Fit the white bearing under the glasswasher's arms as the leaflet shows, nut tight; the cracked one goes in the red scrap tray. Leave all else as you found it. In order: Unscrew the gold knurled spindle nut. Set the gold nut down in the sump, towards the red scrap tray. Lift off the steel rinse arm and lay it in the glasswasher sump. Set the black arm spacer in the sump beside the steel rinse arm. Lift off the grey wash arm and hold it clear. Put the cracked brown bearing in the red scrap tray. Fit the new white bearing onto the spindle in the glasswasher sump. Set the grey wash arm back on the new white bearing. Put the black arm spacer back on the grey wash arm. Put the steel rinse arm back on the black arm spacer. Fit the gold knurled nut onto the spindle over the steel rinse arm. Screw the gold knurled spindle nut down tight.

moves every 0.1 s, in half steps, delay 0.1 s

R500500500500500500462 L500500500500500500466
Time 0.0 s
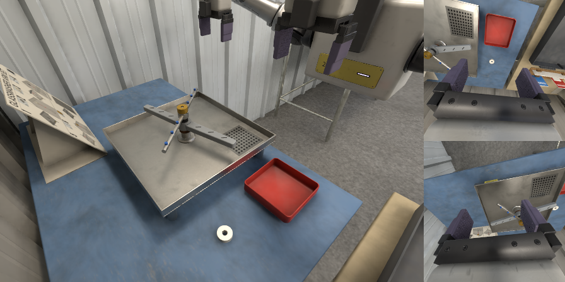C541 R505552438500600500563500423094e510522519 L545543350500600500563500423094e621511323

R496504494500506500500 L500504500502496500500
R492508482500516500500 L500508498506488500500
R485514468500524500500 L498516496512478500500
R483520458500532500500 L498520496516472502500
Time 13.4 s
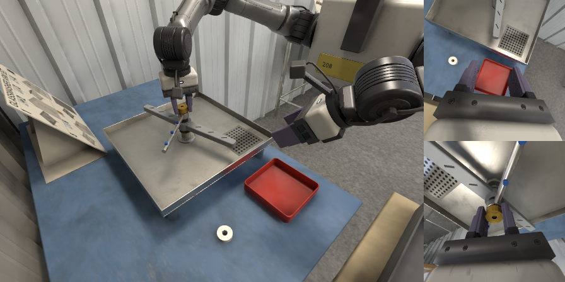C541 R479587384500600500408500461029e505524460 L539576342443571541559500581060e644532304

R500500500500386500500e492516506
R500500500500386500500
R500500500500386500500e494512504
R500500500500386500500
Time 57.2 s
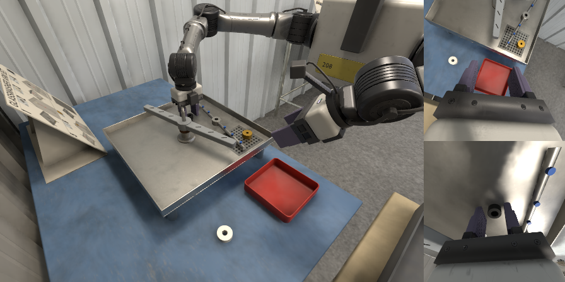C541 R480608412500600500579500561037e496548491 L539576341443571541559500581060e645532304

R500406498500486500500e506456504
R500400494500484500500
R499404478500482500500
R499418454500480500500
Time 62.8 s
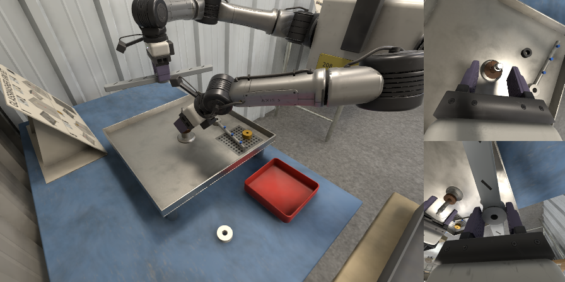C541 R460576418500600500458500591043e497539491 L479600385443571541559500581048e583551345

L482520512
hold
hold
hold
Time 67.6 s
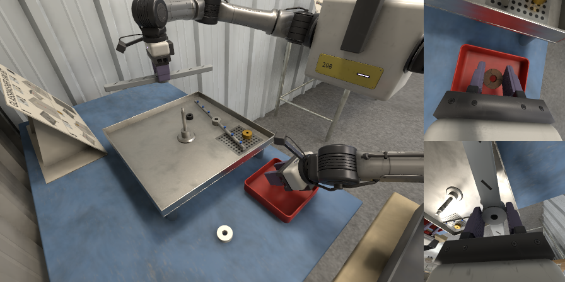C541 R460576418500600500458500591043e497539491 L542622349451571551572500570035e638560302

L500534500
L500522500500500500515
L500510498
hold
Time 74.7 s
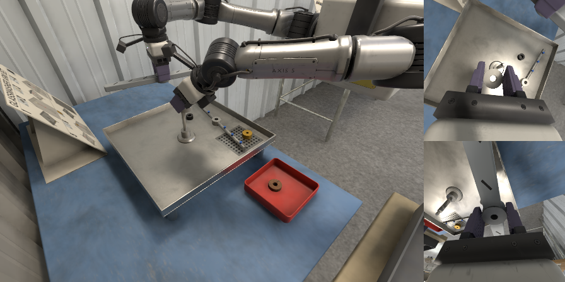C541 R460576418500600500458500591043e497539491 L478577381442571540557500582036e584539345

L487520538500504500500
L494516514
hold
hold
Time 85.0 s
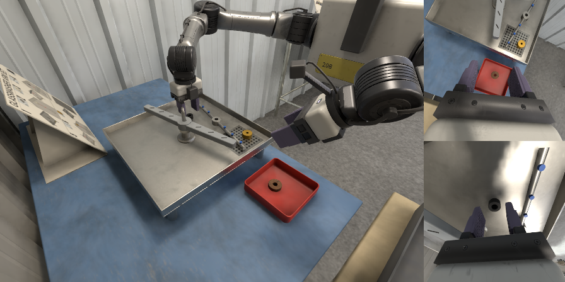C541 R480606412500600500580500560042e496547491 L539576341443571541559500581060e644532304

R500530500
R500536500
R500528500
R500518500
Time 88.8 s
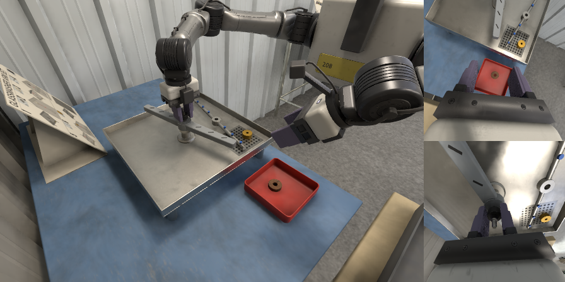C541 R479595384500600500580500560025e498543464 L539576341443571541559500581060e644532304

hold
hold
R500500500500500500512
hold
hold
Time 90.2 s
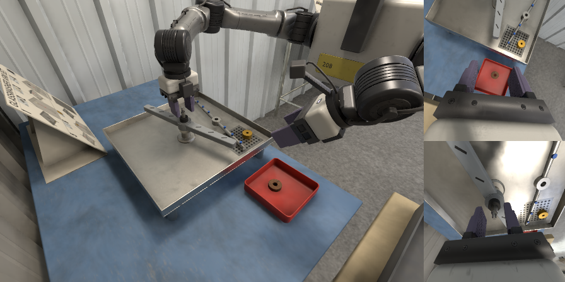C541 R479586384500600500580500560037e499537464 L539576341443571541559500581060e644532304

R547454537500508500500
R567476550500508498500
R577498558500508498500
R577516560500508500500e495498564
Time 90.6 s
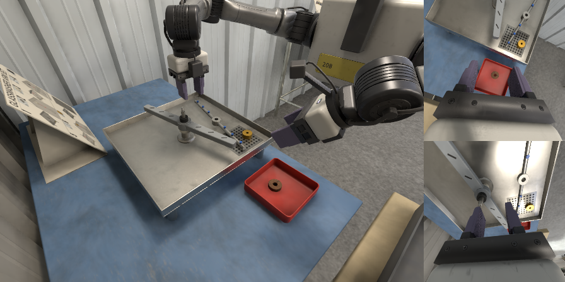C541 R490578393500600500583500556048e499533476 L539576341443571541559500581060e644532304

R567540550500508500500e497504550
R551566537500508498500
R531588523502508498500
R514594510502508498500
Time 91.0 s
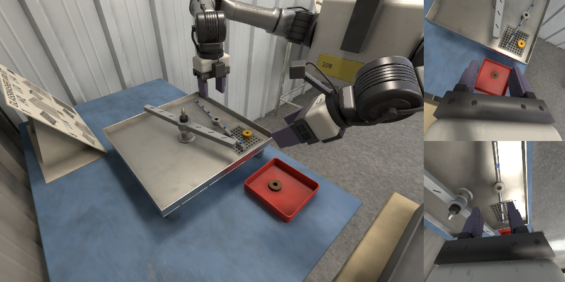C541 R503588402500600500586501551048e497537484 L539576341443571541559500581060e644532304

R504584502500506500500
R500562500500504500500
R500536500e498512496
R500516500e500500498
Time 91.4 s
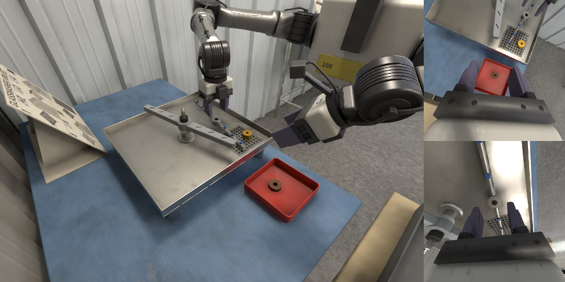C541 R504602403500600500588500548048e496543484 L539576341443571541559500581060e644532304

hold
hold
hold
R500516500500500500496
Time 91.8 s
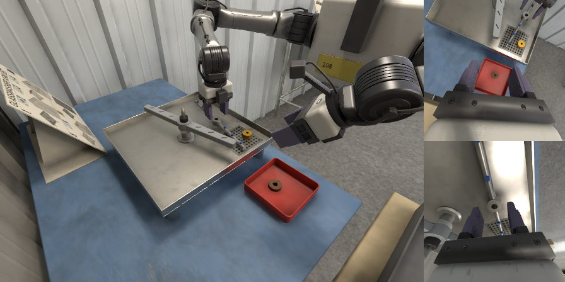C541 R504604403500600500588500547048e496543483 L539576341443571541559500581060e644532304

R500532500
R500540502
R500534500
R500520500
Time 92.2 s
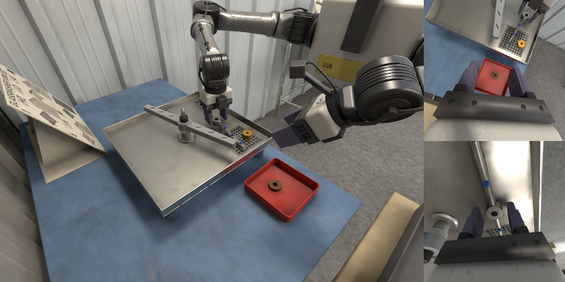C541 R504612403500600500588500547044e496547483 L539576341443571541559500581060e644532304

hold
hold
R500500500500500500473
hold
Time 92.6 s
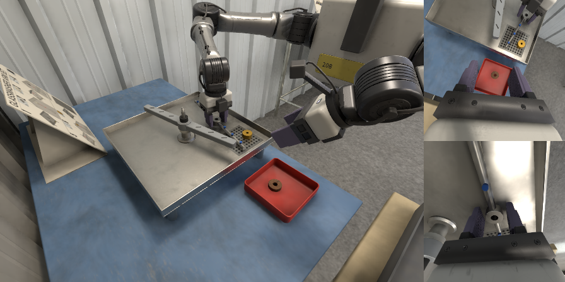C541 R504612403500600500588500547035e496547482 L539576341443571541559500581060e644532304

hold
hold
R500496500
R500482500
R500462500500502500500
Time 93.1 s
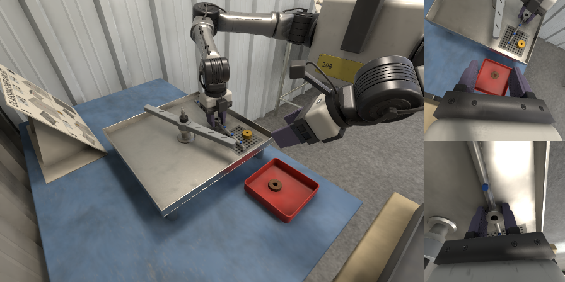C541 R504612403500600500588500547031e496547482 L539576341443571541559500581060e644532304

R500432500500514500500e504466510
R498410500500526500500e508450506
R494398496500532500500
R490402492500534500500
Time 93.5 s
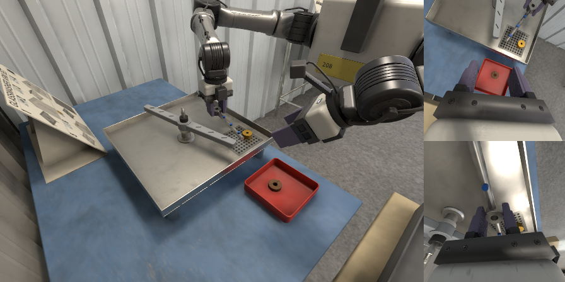C541 R504597403500600500593500536031e497538484 L539576341443571541559500581060e644532304

R476418481500536500500
R459436467500536500500
R439460453500536500500
R427480444500536500500e507490442
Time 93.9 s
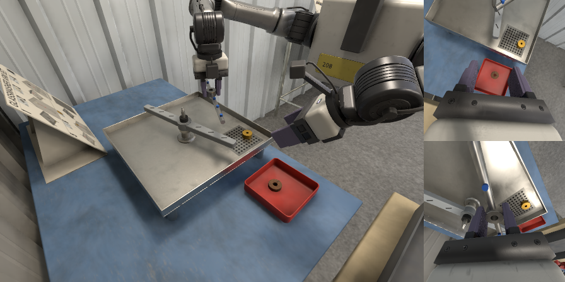C541 R499582399500600500599500514031e498533481 L539576341443571541559500581060e644532304

R421496440500536500500e506500430
R423504442498534502500e508504432
R445516459498526502500
R469522479500516502500
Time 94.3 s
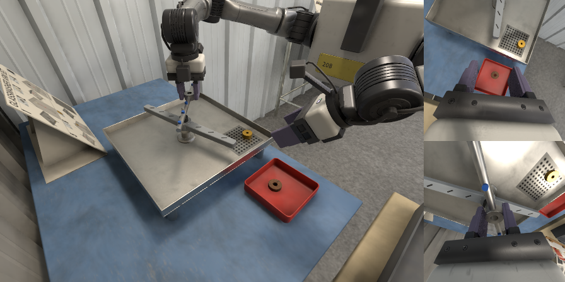C541 R482580386501600500599499485031e500533465 L539576341443571541559500581060e644532304

R488518492500508502500
hold
hold
hold
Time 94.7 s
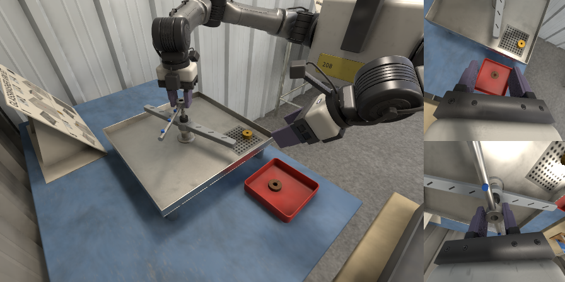C541 R479583384500600500598500479031e500535464 L539576341443571541559500581060e644532304

R500512500
R500524500
R500524500
R500518500
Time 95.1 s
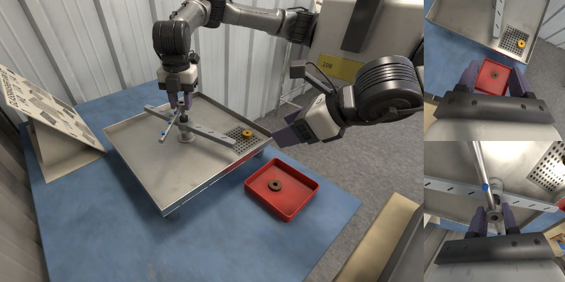C541 R479586384500600500598500480031e500536464 L539576341443571541559500581060e644532304

R500518500
R500522500
R500522500
R498518500
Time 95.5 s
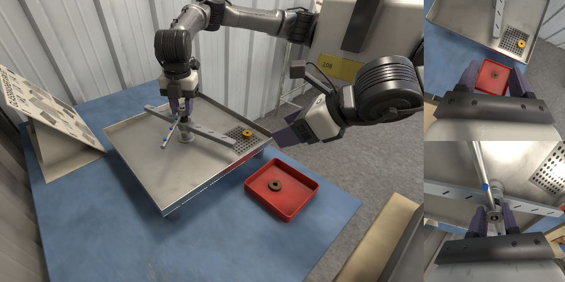C541 R479590384500600500598500480031e499538464 L539576341443571541559500581060e644532304

R498510500
hold
R500500500
hold
R500500500500500500512
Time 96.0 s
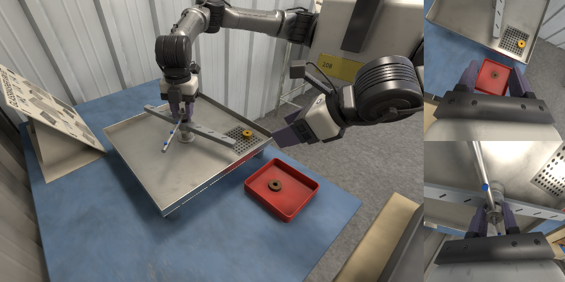C541 R479592384500600500598500480031e499539464 L539576341443571541559500581060e644532304

hold
hold
hold
R500498500
R500488500
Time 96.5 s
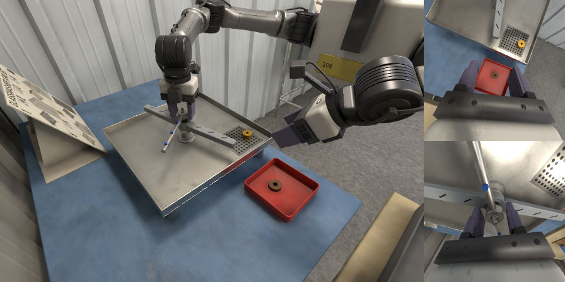C541 R479592384500600500598500480043e499539464 L539576341443571541559500581060e644532304

R500476500
R500464500
R504456500500498500503
R526448499500486500500e506470504
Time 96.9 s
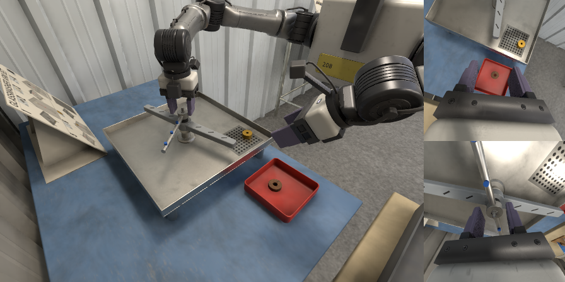C541 R479588384500600500598500480043e499538464 L539576341443571541559500581060e644532304

R554446499500474500500e508462510
R584464498500466500500
R604486498500466500500
R614498499502466500500
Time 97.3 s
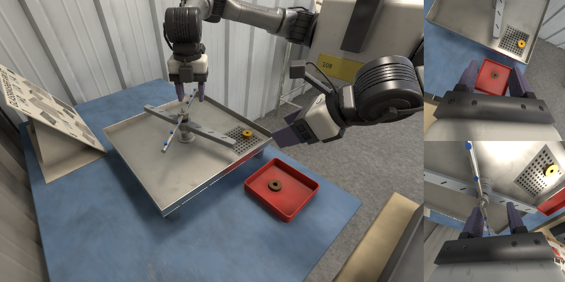C541 R493578384500600499600500499046e501531466 L539576341443571541559500581060e644532304

R614502499502466498500e506484496
R612508497500466498500
R606520498500464500500
R590546498500462500500
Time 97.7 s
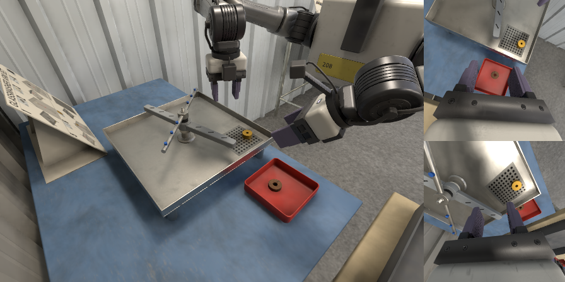C541 R516578384499600500597501524046e502529464 L539576341443571541559500581060e644532304

R566572498500462498500
R536594499500464498500
R514602500500466498500e492552482
R504586500500474500500
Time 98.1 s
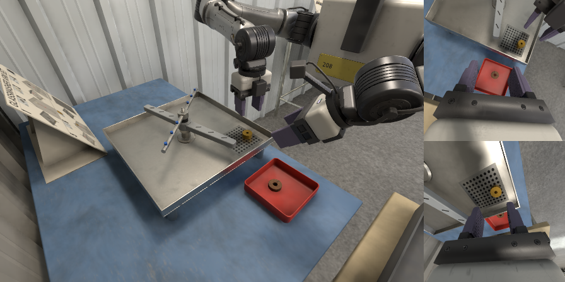C541 R528592384500600500589500546046e501535461 L539576341443571541559500581060e644532304

R500560500500482500500
R498530500 L500500500
R498510500
hold
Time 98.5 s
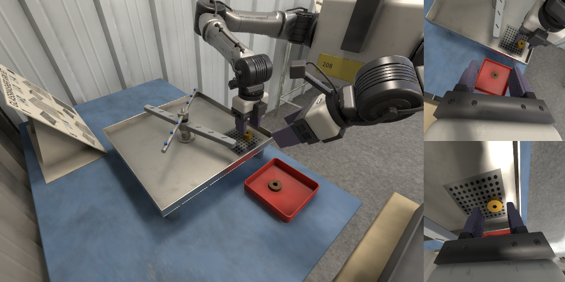C541 R528605384500600500581500558046e500542459 L539576341443571541559500581060e644532304

R500500500500500500500
R500502500500500500496
R502514500
R502528502
R502536502
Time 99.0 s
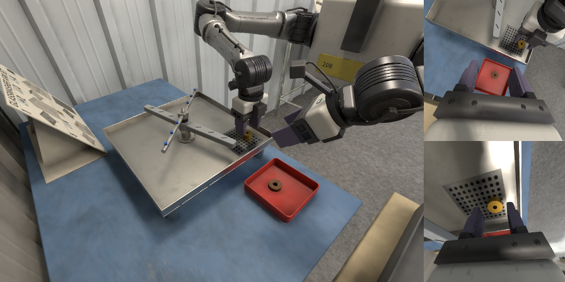C541 R528607384500600500581500558044e500543459 L539576341443571541559500581060e644532304

R500532502
R500518500
hold
hold
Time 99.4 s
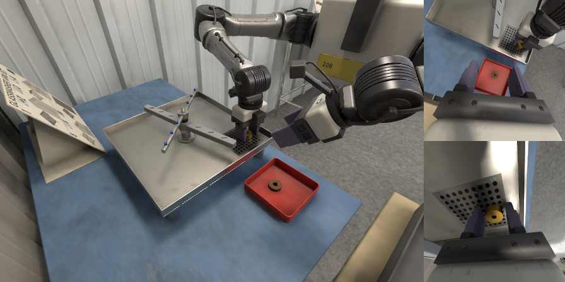C541 R528613384500600500581500558042e499546458 L539576341443571541559500581060e644532304

R500500500500500500474
hold
hold
hold
hold
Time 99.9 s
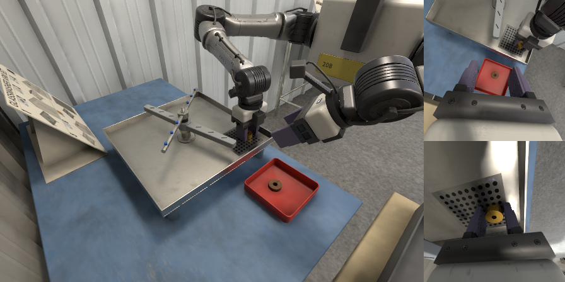C541 R528613384500600500581500558029e499546458 L539576341443571541559500581060e644532304

hold
R500496500
R500482500
R500462500500498500500
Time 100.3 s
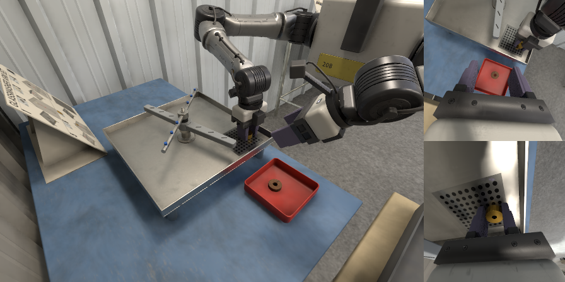C541 R528612384500600500581500558029e499546458 L539576341443571541559500581060e644532304

R498436500500486500500e504460508
R498414500500474500500
R496404500500468500500
R490408500500466500500
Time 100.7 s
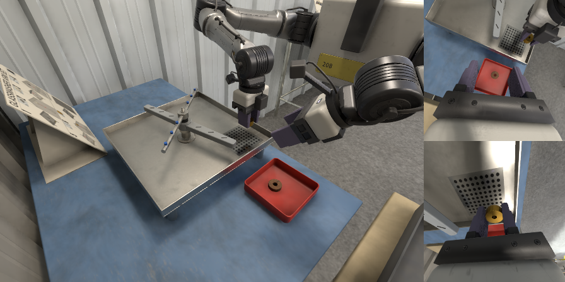C541 R528595384500600500571500570029e500537460 L539576341443571541559500581060e644532304

R474420501500466500500
R456436501500466500500
R434458500500464500500e498490520
R418474500500464500500e498494516
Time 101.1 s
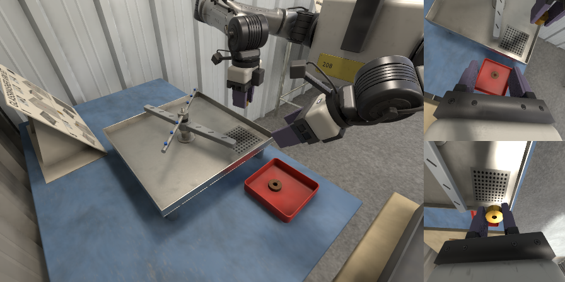C541 R521582384500600500554500584029e501533463 L539576341443571541559500581060e644532304

R408488500500466500500e494510514
R402496502500466502500e494514508
R398500502500466502500
R398500502500466502500
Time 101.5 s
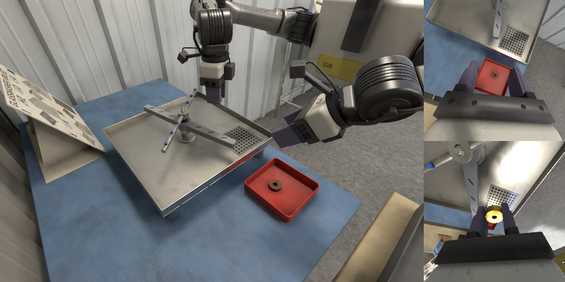C541 R499579384500600500527500596029e499535466 L539576341443571541559500581060e644532304

R400504500500466500500
R408508500500468502500
R438516499500474502500
R468522499500482502500
